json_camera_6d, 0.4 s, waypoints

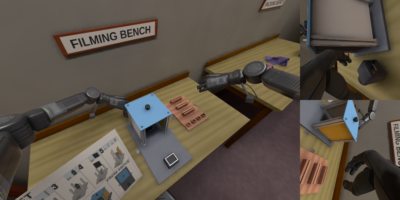R 294 -59 643, -11 11 99, -99 10 -12, 18, tips 15 30 124, 24 63 125, 6 64 125, -10 40 66, -21 39 60. L -164 40 765, 22 11 97, -94 -24 24, 83, tips 15 2 125, 24 -96 125, 6 -96 126, -10 -40 66, -21 -39 60. Base. Head -2 46. Camera 694, 0 -69 -72
{"right": {"position": [0.294, -0.059, 0.643], "rotation": [0.113, 0.988, -0.101, -0.988, 0.101, -0.120], "gripper": 0.018, "thumb": [0.015, 0.030, 0.124], "index": [0.024, 0.063, 0.125], "middle": [0.006, 0.064, 0.125], "ring": [-0.010, 0.040, 0.066], "little": [-0.021, 0.039, 0.060]}, "left": {"position": [-0.164, 0.040, 0.765], "rotation": [-0.258, 0.965, -0.046, -0.941, -0.240, 0.240], "gripper": 0.083, "thumb": [0.015, 0.002, 0.125], "index": [0.024, -0.096, 0.125], "middle": [0.006, -0.096, 0.126], "ring": [-0.010, -0.040, 0.066], "little": [-0.021, -0.039, 0.060]}, "base": [0.000, 0.000, 0.000], "head": [-0.036, 0.804]}

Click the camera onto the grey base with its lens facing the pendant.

{"right": {"position": [0.294, -0.059, 0.643], "rotation": [0.113, 0.988, -0.101, -0.988, 0.101, -0.120], "gripper": 0.018, "thumb": [0.015, 0.030, 0.124], "index": [0.024, 0.063, 0.125], "middle": [0.006, 0.064, 0.125], "ring": [-0.010, 0.040, 0.066], "little": [-0.021, 0.039, 0.059]}, "left": {"position": [-0.157, 0.056, 0.779], "rotation": [-0.296, 0.955, -0.023, -0.922, -0.280, 0.268], "gripper": 0.083, "thumb": [0.015, 0.002, 0.125], "index": [0.023, -0.096, 0.126], "middle": [0.006, -0.096, 0.126], "ring": [-0.010, -0.040, 0.066], "little": [-0.021, -0.040, 0.059]}, "base": [0.000, 0.000, 0.000], "head": [-0.037, 0.804]}
